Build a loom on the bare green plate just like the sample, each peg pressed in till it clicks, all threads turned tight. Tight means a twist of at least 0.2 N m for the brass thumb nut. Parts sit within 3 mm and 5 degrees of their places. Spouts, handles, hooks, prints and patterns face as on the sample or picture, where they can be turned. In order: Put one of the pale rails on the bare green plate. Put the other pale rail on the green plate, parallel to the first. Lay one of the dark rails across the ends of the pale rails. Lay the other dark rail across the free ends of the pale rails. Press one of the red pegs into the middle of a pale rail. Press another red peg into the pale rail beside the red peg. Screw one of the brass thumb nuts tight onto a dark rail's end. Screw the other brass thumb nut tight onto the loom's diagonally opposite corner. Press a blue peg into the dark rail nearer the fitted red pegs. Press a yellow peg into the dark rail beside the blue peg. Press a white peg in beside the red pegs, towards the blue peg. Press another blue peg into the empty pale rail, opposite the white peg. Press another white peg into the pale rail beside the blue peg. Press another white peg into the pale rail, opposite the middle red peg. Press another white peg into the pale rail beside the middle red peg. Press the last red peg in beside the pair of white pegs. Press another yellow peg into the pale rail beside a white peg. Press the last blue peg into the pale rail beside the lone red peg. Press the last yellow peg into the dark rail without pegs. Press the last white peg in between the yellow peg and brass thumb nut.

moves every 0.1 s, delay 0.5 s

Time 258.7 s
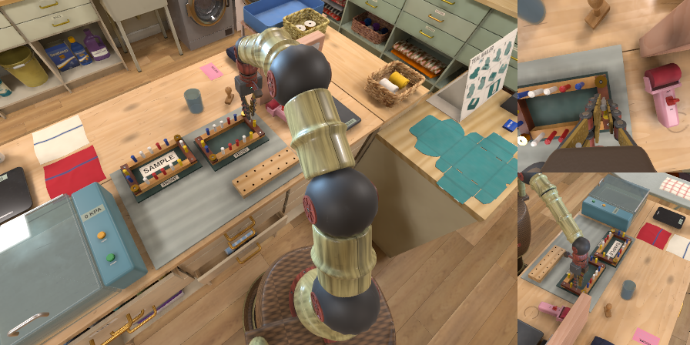C559 R490687434500600500587500549011e517572342

R502516495
hold
hold
R501512496
R501508497499500499511
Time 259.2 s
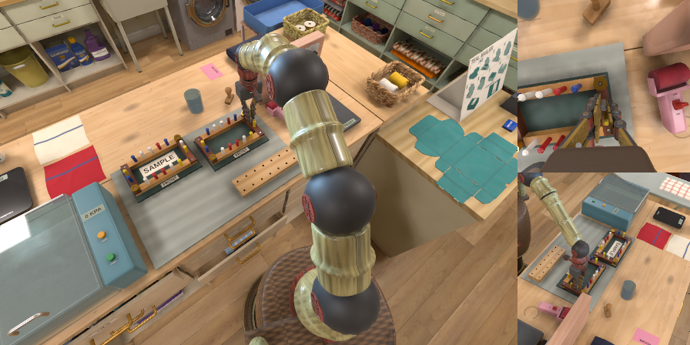C559 R489692435499600501587500549011e516574344

R501505498
R501502499
hold
hold
hold
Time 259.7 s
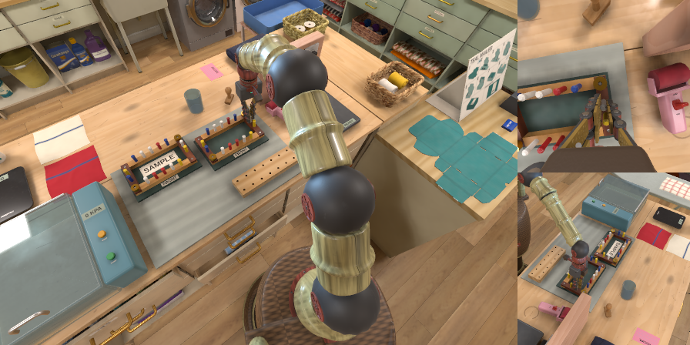C559 R489692435500600500587500549011e516575345

hold
hold
hold
hold
hold
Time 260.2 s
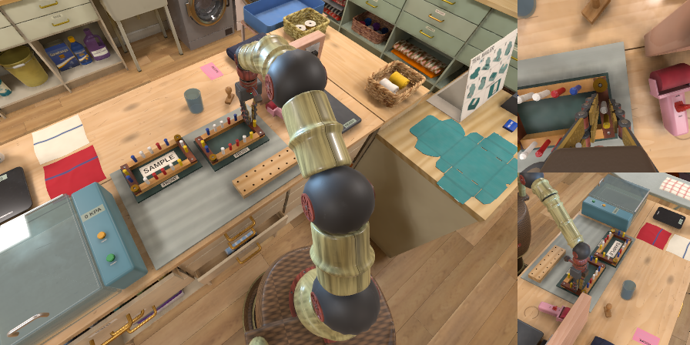C559 R490693434501600500587500549022e517574343

R501493499
R501487498
R501476499
R502467498
R502457497
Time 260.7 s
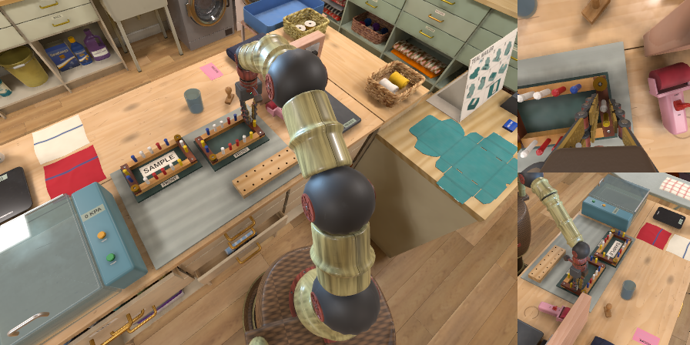C559 R490693434501600500587500549022e517574343

R504454491500500501540
R507458481500500501540
R510465470499500500540
R511473466499500500540
R510478469499500500540
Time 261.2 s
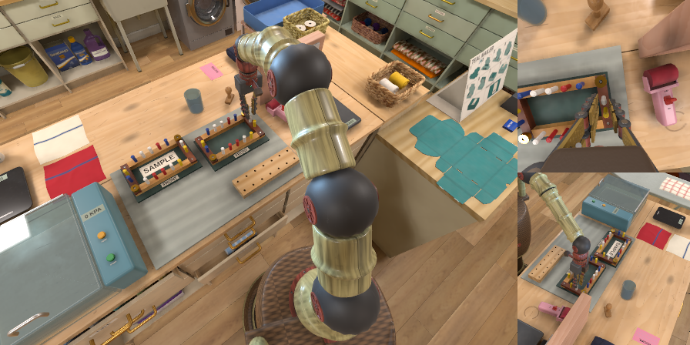C559 R490681433500600500587499549022e518568340

R508485477499500500540
R505491486499500500535
R503495494
hold
hold
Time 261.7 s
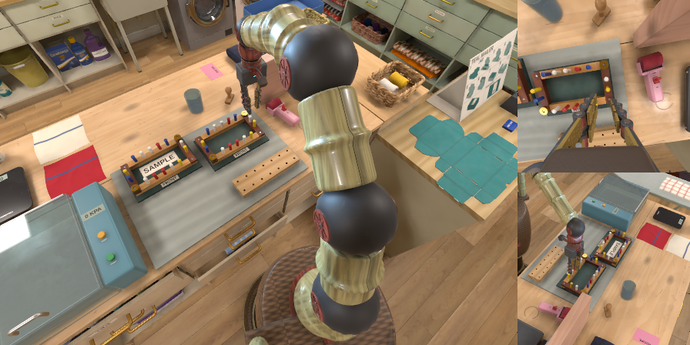C559 R494665421499600500587500549035e522554327

hold
hold
hold
R501499499
hold
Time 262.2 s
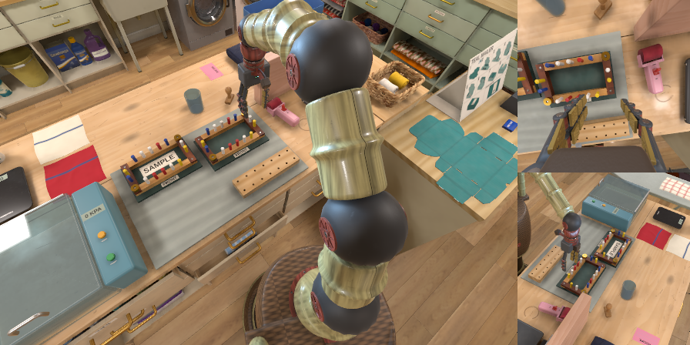C559 R495663417500600500587501549070e523552324

hold
R501498499
hold
hold
hold
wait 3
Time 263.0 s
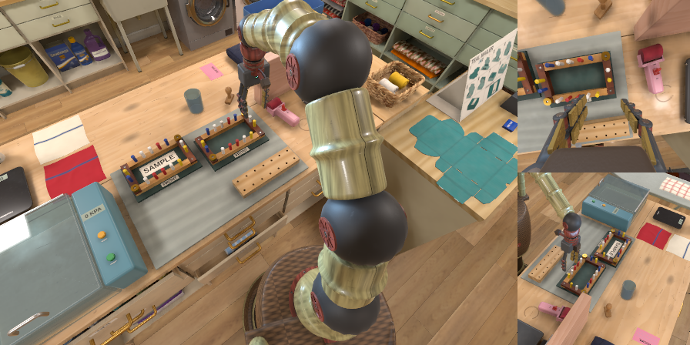C559 R495663417500600500587501549070e523552324

hold
hold
hold
hold
hold
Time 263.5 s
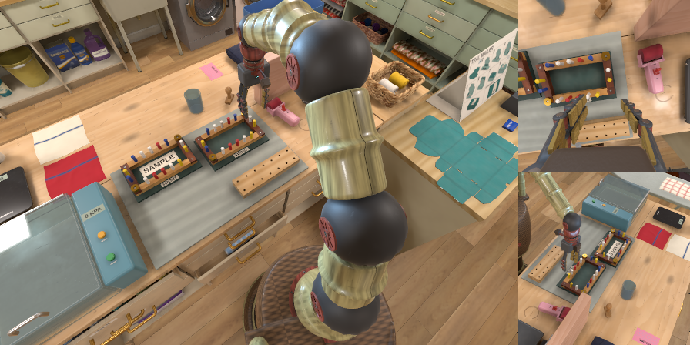C559 R495663417500600500587501549070e523552324

done
